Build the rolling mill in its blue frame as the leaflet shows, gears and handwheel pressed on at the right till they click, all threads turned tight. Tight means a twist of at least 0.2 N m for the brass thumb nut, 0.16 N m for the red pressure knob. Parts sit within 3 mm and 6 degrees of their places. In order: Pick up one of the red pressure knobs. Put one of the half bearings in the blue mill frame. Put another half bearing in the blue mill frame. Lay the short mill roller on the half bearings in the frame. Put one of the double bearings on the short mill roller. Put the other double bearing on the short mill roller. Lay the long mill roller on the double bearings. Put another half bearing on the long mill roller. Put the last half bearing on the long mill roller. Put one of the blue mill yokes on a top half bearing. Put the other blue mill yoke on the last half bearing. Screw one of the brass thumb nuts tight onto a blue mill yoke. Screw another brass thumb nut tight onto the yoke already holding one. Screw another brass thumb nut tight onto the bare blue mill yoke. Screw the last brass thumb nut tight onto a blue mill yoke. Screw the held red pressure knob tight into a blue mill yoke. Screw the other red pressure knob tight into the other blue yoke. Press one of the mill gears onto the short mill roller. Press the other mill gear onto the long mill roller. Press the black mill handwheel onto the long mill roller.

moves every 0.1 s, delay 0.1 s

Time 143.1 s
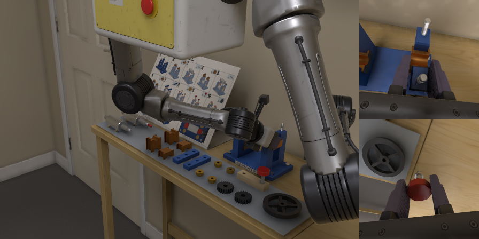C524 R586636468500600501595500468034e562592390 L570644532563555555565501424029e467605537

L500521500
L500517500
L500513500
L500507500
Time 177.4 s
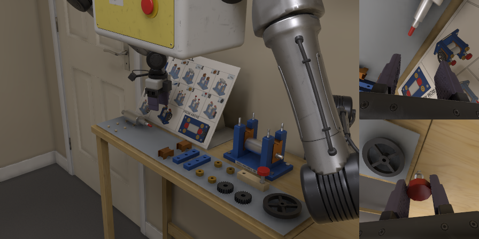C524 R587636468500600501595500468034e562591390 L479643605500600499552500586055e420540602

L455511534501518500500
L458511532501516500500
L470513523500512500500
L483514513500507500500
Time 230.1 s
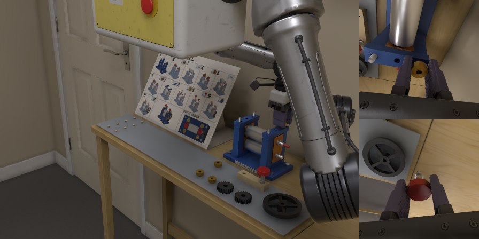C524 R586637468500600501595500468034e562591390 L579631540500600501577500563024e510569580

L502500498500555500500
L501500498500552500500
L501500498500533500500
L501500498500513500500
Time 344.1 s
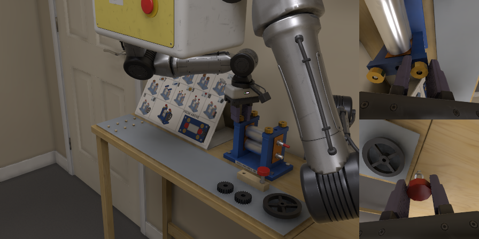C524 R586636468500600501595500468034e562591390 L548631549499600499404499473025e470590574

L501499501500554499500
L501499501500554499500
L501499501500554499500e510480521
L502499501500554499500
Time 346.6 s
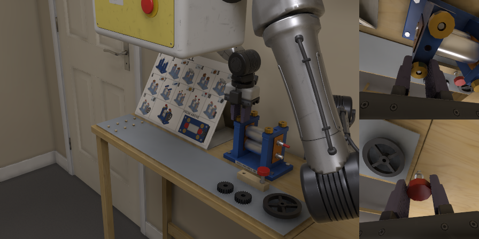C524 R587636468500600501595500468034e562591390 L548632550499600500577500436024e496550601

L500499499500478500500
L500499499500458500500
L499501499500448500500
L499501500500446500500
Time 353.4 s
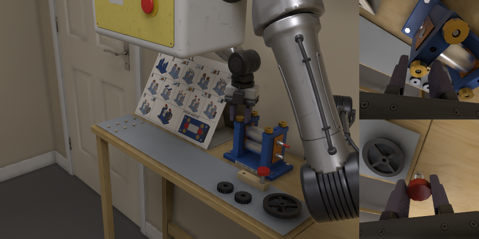C524 R587636468500600501595500468034e562591390 L548632549500600499592500460034e493552601

R497475520 L485479510500494500500
R492479538 L470488518500489500500
R488484550 L458498525500486501500
R488487553 L455506526500484501500e451494514
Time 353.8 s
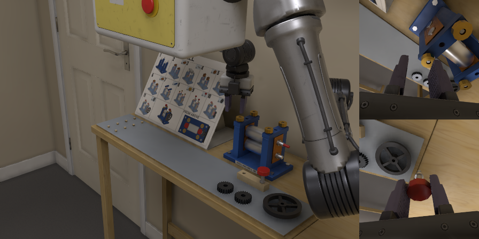C524 R585627476500600501595500468034e565594398 L542624553500600499594500467034e486548605

R490488553 L453510526500483500500
R489488552 L454510526500484500500
R488488553 L454510526500484500500
R489488553e514500554 L454510526500483500500
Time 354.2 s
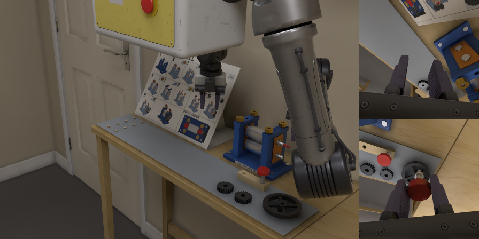C524 R580622498500600500595500468034e566601422 L522627564500600499600500491034e464546610

R489488553500499500500e524492551 L453511527500483500500
R490488552e524488550 L454510527500483500500
R489490551e523485548 L455510526500484500500
R490495547e523482543 L454510526500484500500
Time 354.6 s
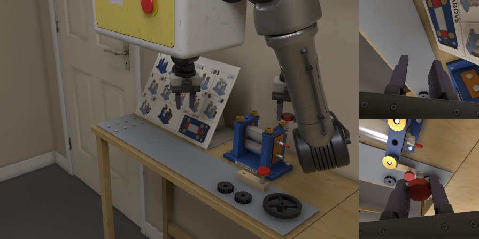C524 R575616523500600500595500469034e576597449 L500632577500600499598500518034e437541609

R494506530e514488525 L454510526500483501500
R498516511 L454510526500483501500
R499515500 L453511525500484500500
L454510526500484500500
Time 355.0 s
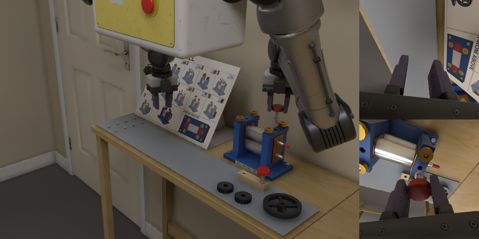C524 R573620534500600500595500468034e579594455 L481636588500600499591501542034e421534605

L455509527501484500500
L458509525501484500500
L465508519500487500500
L477505514500492500500
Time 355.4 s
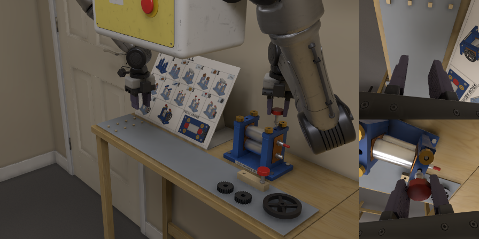C524 R573620534500600500595500468034e579594455 L464640597500600500580500560034e413530602

L489502507500496500500
L496501502
hold
hold
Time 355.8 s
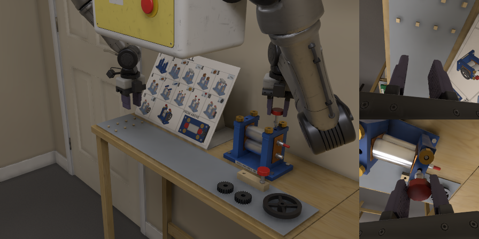C524 R573620534500600500595500469034e579594455 L457641601500600500575500566034e411528600

R499503500
R499507500
R499508500
R500507501
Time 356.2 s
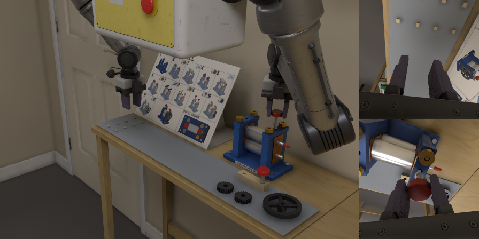C524 R572622534500600500595500468034e579595455 L457641601500600500575500566034e411528600

R500507501
R499507501
hold
R499501501
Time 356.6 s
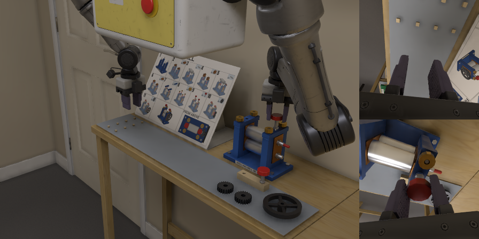C524 R573625534500600500595500469034e578595454 L457642601500600500575500566034e411528600

hold
hold
R499501502
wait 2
R499501502501522500500
R499501502501543500500
R499501502501552500500
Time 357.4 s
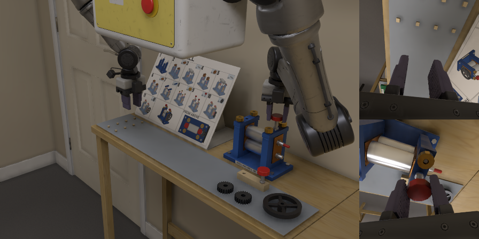C524 R573625534500600500587500450034e573597455 L458642601500600500575500566034e411528600

R499501502501554500500
R499501502501554501500
R499500502501554501500
R499500502501554501500
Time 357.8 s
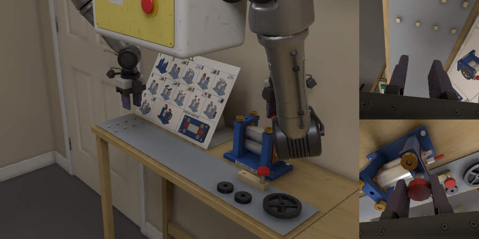C524 R573625534500600500537499407034e562600456 L457642601500600500575500566034e411528600

R499500502501554500500e464503510
R499500502501555500500
R499500502501555500500e466500512
R499500502501554501500e478499508
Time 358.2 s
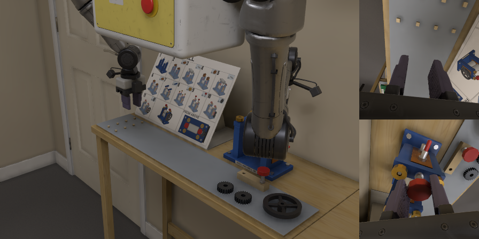C524 R573625534500600499460499408034e546602460 L457642601500600500575500566034e411528600

R499500502502550500510e494500501
R499500502501532500508e501500499
R499499503501509500500
R499499503501481500500
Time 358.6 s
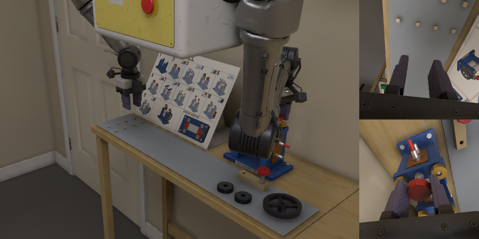C524 R573625534500600499412500453034e542602462 L457642601500600500575500566034e411528600

R499499503501458500500e530501489
R501500499500448500500
R501500498500446500500 L501500499
R500500500500446500500
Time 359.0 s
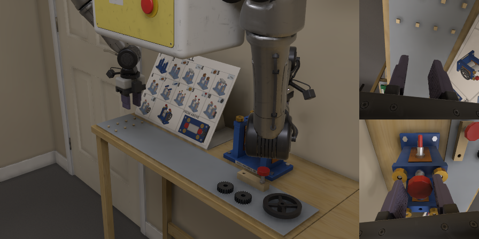C524 R572624534500600500454500411042e556602458 L457641601500600500575500566034e411528600

R500500501500446500500e540492491
R501500500500446501500
R501500499500446501500
R500500500500446500500
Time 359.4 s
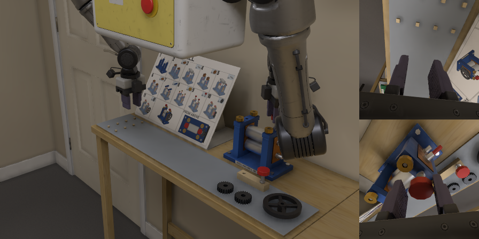C524 R572624534500600500531500405042e571598455 L458641601500600500575500566034e411528600

R500500500500446500500
R501500500500447500500
R500500500500447500500
R500500500500446500500
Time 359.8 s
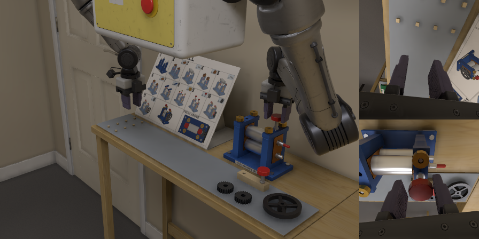C524 R573625534500600500589500455042e584592454 L457641601500600500575500566034e411528600

R500500500500446500500
R500500500500446500500
R500500500500446500500
R500500500500446500500
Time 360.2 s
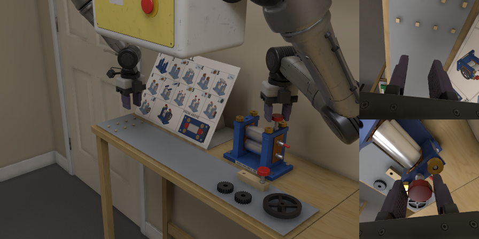C524 R572625534500600501597500523042e593586455 L457641601500600500575500566034e411528600

R500500500500446500500
R500500500500446500500
R500499500500447500500
R500499500500446500500
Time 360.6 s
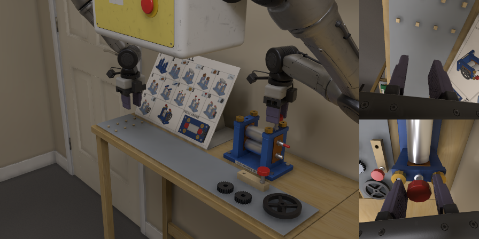C524 R572625534500600501543499590042e603576458 L457641601500600500575500566034e411528600

R500500500500446500500
R500500500500446499500
R500500500500450499485
R500500500500468500500
